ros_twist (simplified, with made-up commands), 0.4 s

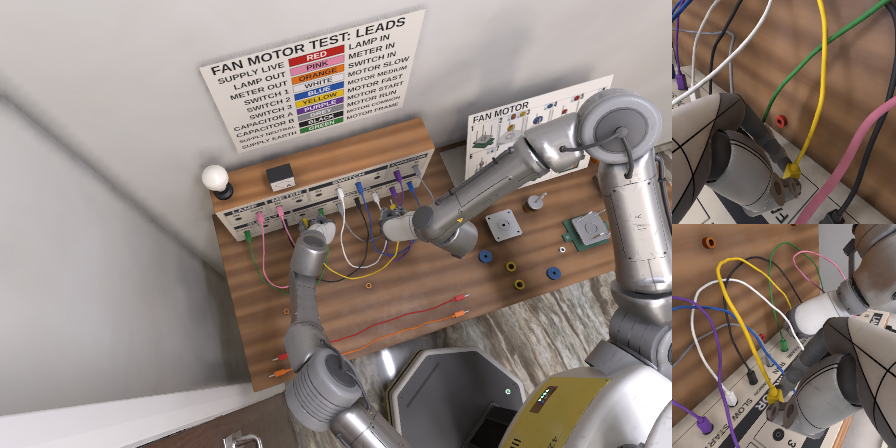R 618 -209 195, 51 -58 -64, 50 80 -32, 1, tips 16 38 135, 17 62 137, 7 48 67, -11 47 60. L 807 -68 66, 81 -11 -58, 46 74 50, 1, tips 17 -39 134, 18 -63 135, 7 -49 67, -11 -47 60. Base. Camera 480 174 1187, 22 -25 -94, -77 -64 -1

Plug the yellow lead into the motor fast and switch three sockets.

right_twist: {linear: {x: 0.000, y: 0.000, z: 0.000}, angular: {x: 0.00, y: 0.00, z: 0.00}}
right_gripper: {position: 0.000}
right_thumb: {thumb_x: 0.000, thumb_y: 0.000, thumb_z: 0.000}
right_index: {index_x: 0.000, index_y: 0.000, index_z: 0.000}
right_middle: {middle_x: 0.000, middle_y: 0.000, middle_z: 0.000}
right_ring: {ring_x: 0.000, ring_y: 0.000, ring_z: 0.000}
left_twist: {linear: {x: 0.012, y: -0.006, z: 0.000}, angular: {x: 0.00, y: 0.00, z: 0.00}}
left_gripper: {position: 0.000}
left_thumb: {thumb_x: 0.000, thumb_y: 0.000, thumb_z: 0.000}
left_index: {index_x: 0.000, index_y: 0.000, index_z: 0.000}
left_middle: {middle_x: 0.000, middle_y: 0.000, middle_z: 0.000}
left_ring: {ring_x: 0.000, ring_y: 0.000, ring_z: 0.000}
cmd_vel: {linear: {x: 0.000, y: 0.000}, angular: {z: 0.000}}
